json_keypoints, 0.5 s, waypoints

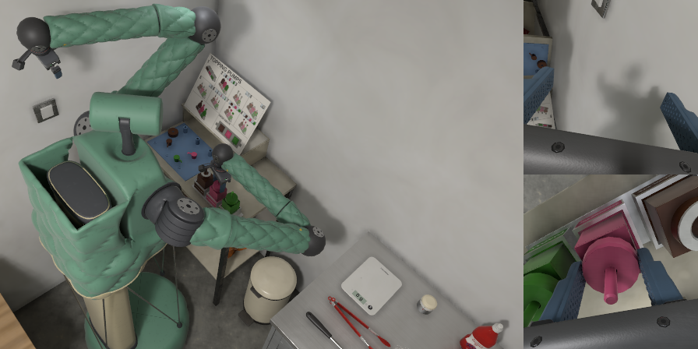R 474 -8 119, 0 0 -100, 24 97 0, 53. L 8 362 749, 23 51 -83, -12 86 50, 110. Base. Camera -418 -879 1713, 52 38 -76, 72 -68 15
{"right": {"points": [473.8, -8.1, 239.3, 465.1, -43.2, 119.2, 482.4, 28.1, 119.5]}, "left": {"points": [-20.0, 300.8, 848.2, 0.0, 418.0, 781.4, 15.6, 306.4, 716.6]}, "base": [0.0, 0.0, 0.000]}

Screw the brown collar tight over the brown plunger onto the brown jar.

{"right": {"points": [474.0, -8.6, 245.8, 463.3, -48.2, 125.6, 484.4, 32.4, 126.0]}, "left": {"points": [-20.0, 300.8, 848.4, 0.0, 418.0, 781.4, 15.6, 306.3, 716.8]}}
